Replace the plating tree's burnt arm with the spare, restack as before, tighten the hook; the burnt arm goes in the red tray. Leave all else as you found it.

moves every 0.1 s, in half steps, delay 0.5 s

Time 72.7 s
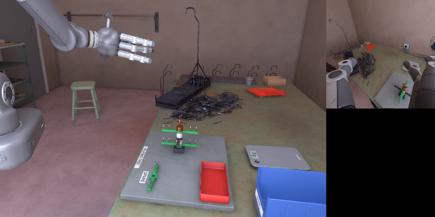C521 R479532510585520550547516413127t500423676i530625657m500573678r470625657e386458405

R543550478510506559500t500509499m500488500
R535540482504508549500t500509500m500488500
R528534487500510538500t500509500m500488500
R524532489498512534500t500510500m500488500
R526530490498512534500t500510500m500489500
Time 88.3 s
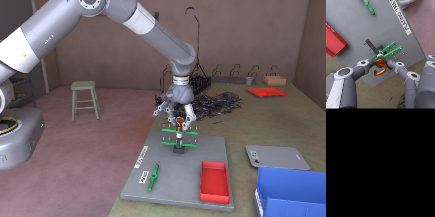C521 R518607490500600500452500588037t500469676i530622659m500529678r470623659e446488443

R500500500500608500500
R501500498500608500500
R500500497500608500500
R498500499500608500500
R500500500500608500500
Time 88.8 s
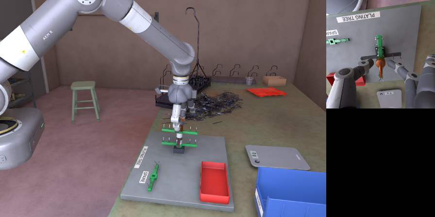C521 R518607489500600500552500585037t500469676i530622659m500529678r470623659e442488451

R500500500500608500500
R500500500500608500500t500499500
R500500500500608500500
R499500502500608500500
R500500500500608500500
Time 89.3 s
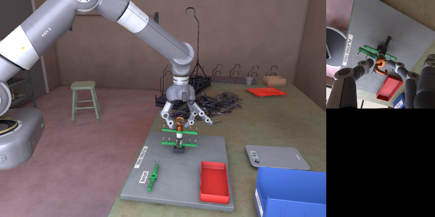C521 R518607489500600500600500499037t500469676i530622659m500529678r470623659e438489459

R498502499500606500500
R498502499500608500500e481518541
R500500500498608499500
R500500500498608499500
R500500500500608500500t500504500i500502498m500495500r500502498
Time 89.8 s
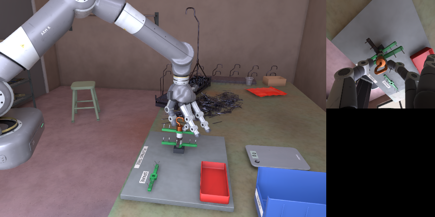C521 R518607489500600500549500413037t500468676i530622659m500529678r470623659e434491468

R500502500500608500500
R500502500500594500500t500504500
R500500500500552500500t500504500i500503497m500495500
Rt500504500
R501500498500500500500t500504500m500495500
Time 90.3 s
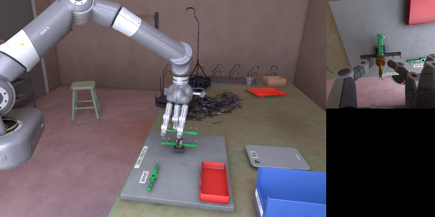C521 R518607489500600500441500419036t500469676i530622659m500528678r470623659e429497479

R500500500t500501500m500499500
R500500500500490500500t500504498i500502498m500492497r500501499
R500500500500466500500t500509497i500499501m500485494r500497502
R500500500500440500500t500512496i500495504m500481493r500493505
R500500500500414500500i500493506r500493506
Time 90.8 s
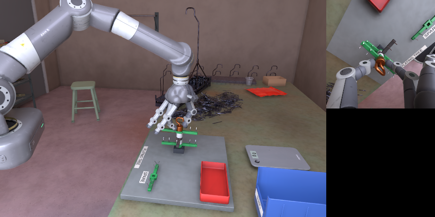C521 R518607489500600500412500452025t500474676i530621661m500522678r470622660e427500483

R500500497500398500500t500512496i500492506r500495503
R500498500500392500500i500493505r500498502
R500500500500392500500r500497502
R500500500500392500500i500499501r500493504
R500498500500390500500
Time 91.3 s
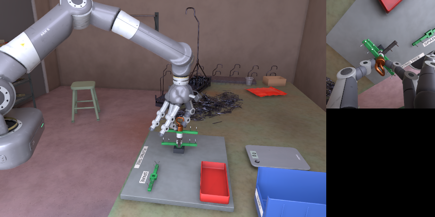C521 R518608489500600500433500426022t500475675i530617664m500520677r470613667e429497479

R500500500500390500500
R499500502502392501500r500495502
R499500502502392501500
R499500502500392500500r500495502
R497500500500392500500i500499500r500495502
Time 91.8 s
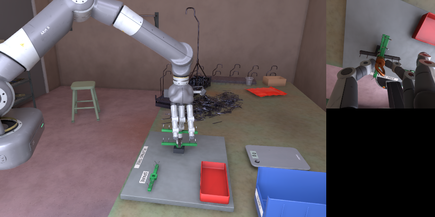C521 R518608489500600500529500404022t500475675i530607671m500521678r470606671e433491469

R497500500500392500500
R500500500500392500500i500498501
R500500500499392502500i500495503
R498500499499392502500i500494503
R498500499502392501500
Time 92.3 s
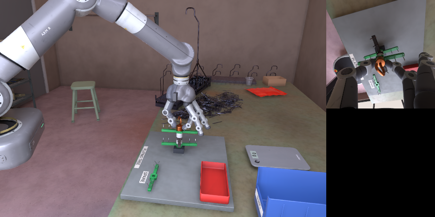C521 R518607489500600500597499477022t500475675i530608670m500521678r470598675e438489459

R498500499502392501500i500496502
R498500499500392500500i500496502
R498500499500392500500e510502480
R500500500500392500500
R500500500500392500500i500497501
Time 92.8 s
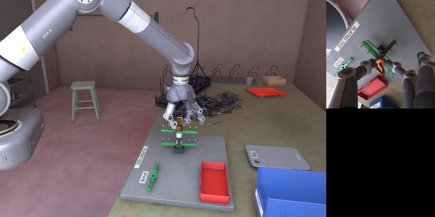C521 R518607489500600500569500572022t500476675i530602673m500521678r470595676e442488450

R500500500500390500500
R498500499500390500500
R500500500500392500500t500507498m500488496
R500500500500396500500t500502499i500501500m500497499
R501500498500408500500t500499500m500501500
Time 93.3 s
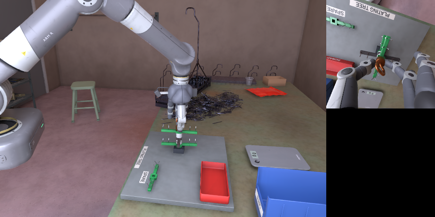C521 R518607489500600500473500596022t500475675i530597675m500521678r470595676e446488443

R500500500500444500500t500498500m500502500
R500500500t500497500m500503500
Rt500495500i500503498m500506500r500504498
Rt500494500i500515491r500515492
Ri500517490m500504500r500517491
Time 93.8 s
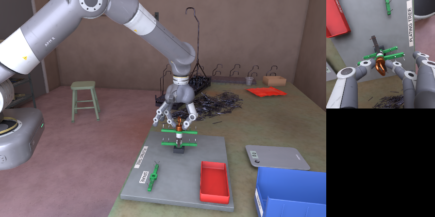C521 R518607489500600500402500520025t500474675i530596676m500522678r470595676e450490436

Rt500499500i500516490r500516490
R500500500500520500500i500514490m500501500r500514490
R500500500500548500500i500511491r500512491
R499500502500574500500i500508493r500509493
R499498502500596500500
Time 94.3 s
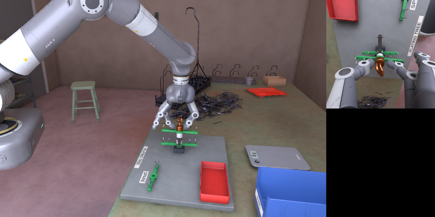C521 R518607489500600500401500512036t500469675i530604671m500528678r470604671e450491436

R500498500500606500500
R500498500500608500500i500501499
R500500500500608500500
R500500500500608500500
R500500500500608500500
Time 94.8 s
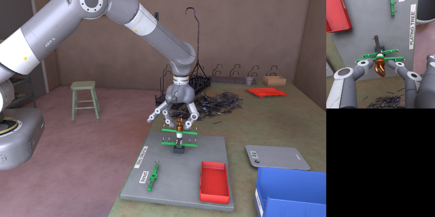C521 R518607489500600500415500553037t500469675i530623658m500529678r470624658e448489439

R500500500500608500500
R500500500500608500500
R501498498499608502500
R500498497500608500500
R500500500500608500500
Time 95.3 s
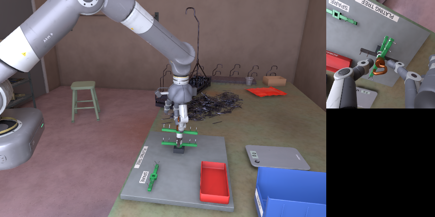C521 R518607489500600500503500600037t500469675i530624657m500529678r470624657e444488447

R500500500500608500500
R500500500500608500500
R498500499500606500500
R498500499500606500500
R500502500500608500500e481510541
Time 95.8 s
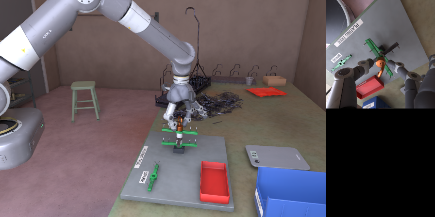C521 R518607489500600500592500539037t500469675i530624657m500529678r470624657e440488454

R500500500500608500500
R499500502500608500500
R501500498500608500500
R501502498499608502500
R500500500499608502500
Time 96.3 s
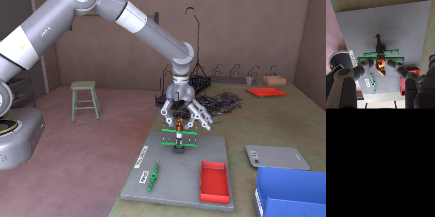C521 R518607489500600501586500449037t500469675i530624657m500529678r470624657e436490464

R499500502498608499500
R500500500498608499500t500501500m500498500
R498502499500608500500t500504500m500495500
R500500500500606500500
R500500500500574500500t500504500m500495500
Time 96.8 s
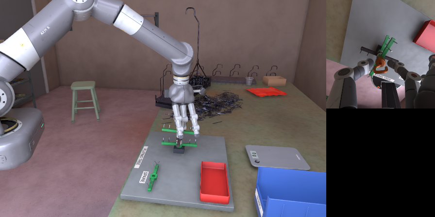C521 R518607489499600500500500400037t500469675i530624657m500529678r470624657e431494473

R500500500500530500500t500504500m500495500
Rt500504500m500495500
Rt500501500m500495500
Rt500502499i500499501m500495498r500499500
R500500500500480500500t500507498i500496503m500488496r500496503
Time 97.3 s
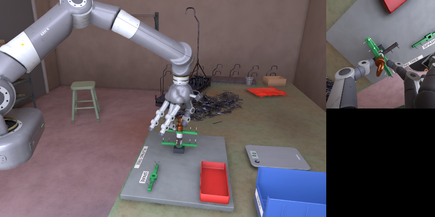C521 R518607489500600500416500446030t500472675i530624657m500525678r470624657e427500483

R500500500500452500500t500512496i500493506m500482493r500493506
R501500498500424500500t500512496i500492506m500483493r500492506
R501500498500404500500t500513496i500492506m500482493r500492506
R500498500500394500500i500492506r500492506
R500498500500392500500i500492505r500492505
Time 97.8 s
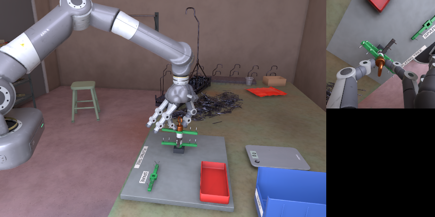C521 R518607489500600500413500450024t500473676i530624657m500521678r470623658e427499482

R500498500500392500500i500492505r500492505
R500500500500392500500i500492505r500492505
R499500502500392500500i500493504r500492505
R499498502502392501500i500493504r500492504
R499498502502392501500i500493504m500481493r500493504
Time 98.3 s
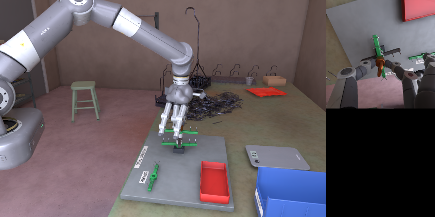C521 R518607489500600500478500402022t500475675i530612666m500520678r470612667e431494473

R500500500500392500500
R500500500500392500500i500494503r500496502
R498500499502392501500
R498500499502390501500
R497500500500390500500
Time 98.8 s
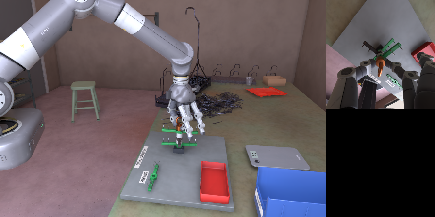C521 R518607489500600500579500439022t500475675i530600673m500520678r470599674e436490464

R499500502500392500500
R500500500499392502500
R498500499499392502500
R498500499500392500500
R498498499500392500500
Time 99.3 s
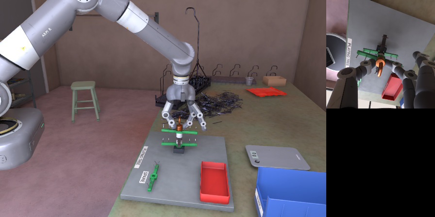C521 R518607489500600500596500529022t500475675i530595676m500520678r470595677e440488454

R500498500500392500500
R500500500500392500500e512504479
R498500499500392500500
R498500499500392500500
R500500500499392502500t500510497m500483494
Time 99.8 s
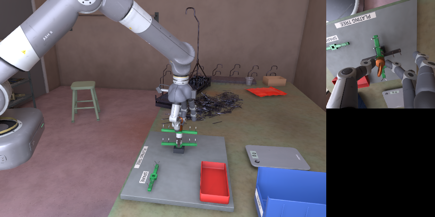C521 R518607489500600500524500597022t500475675i530595676m500521678r470595677e444488446

R500500500499394502500t500505499m500492498
R500500500500396500500t500499500m500501500
R500500500502424501500t500498500m500502500
R500500500500466500500t500497500m500503500
R500500500500492500500t500496500m500503500
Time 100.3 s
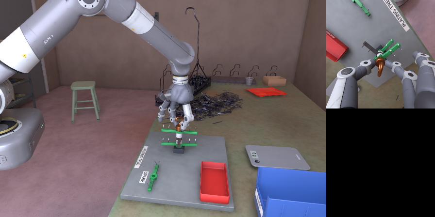C521 R518607489500600500429500570022t500475675i530595676m500521678r470595677e448489439

Rt500494500i500511494m500507500r500511494
Ri500520489r500517491
Rt500498500i500520488m500504500r500520488
R500500500500508500500i500515490r500516489
R500500500500532500500i500511491r500513490
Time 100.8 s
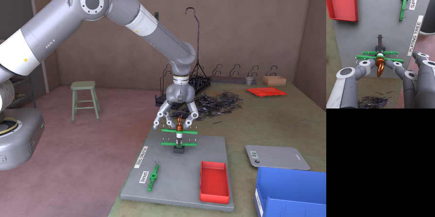C521 R518607489500600500401500512028t500472676i530595676m500524678r470595677e450491435

R500500500500558500500i500508494r500509493
R500498500500580500500i500506495r500506495
R500498500500594500500
R500500500500600500500
R500500500500602500500
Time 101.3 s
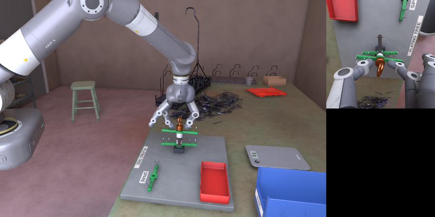C521 R518607489500600500402500518038t500468676i530617663m500529678r470617663e450490436

R500498500498602499500
R500498500498600499500r500502498
R500500500500600500500
R501500498500600500500
R501500498500600500500
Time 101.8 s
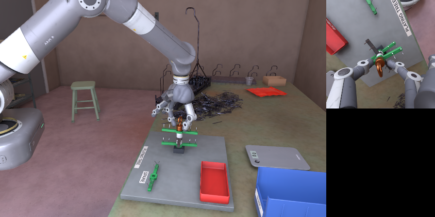C521 R518607489500600500447500585038t500468676i530624657m500529678r470623658e446489442

R500498500500600500500
R500498500500600500500
R500500500500600500500
R499500502500600500500
R500500500500600500500e483502535
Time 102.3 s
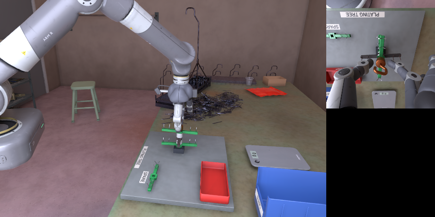C521 R518607489500600500540500592038t500468676i530624657m500529678r470623659e443488449

R498500499500600500500
R498500499500602500500
R498502499498602499500
R500502500498600499500
R499500502500600500500
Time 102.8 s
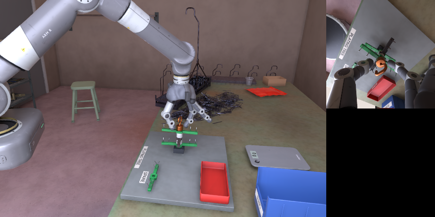C521 R518607489500600500598500520038t500468676i530624657m500529678r470623659e439488457

R500500500500600500500t500505500m500494500r500502498
R501500498500600500500
R500502500500588500500t500505500m500494500
R500500500500550500500t500505500m500494500
Rt500505500m500494500
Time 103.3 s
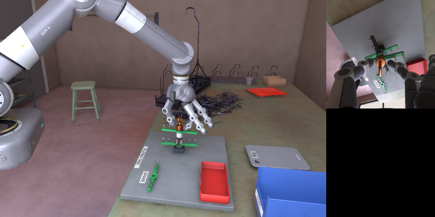C521 R518607489500600500571500430038t500468676i530624657m500529678r470623659e435490466

Rt500501500m500499499
Rt500503499i500499501m500493497r500502498
R500500500500492500500t500508497i500496504m500486494r500499501
R500500500500468500500t500512495i500493506m500480492r500495504
R500500500500442500500i500492506m500481493r500492506
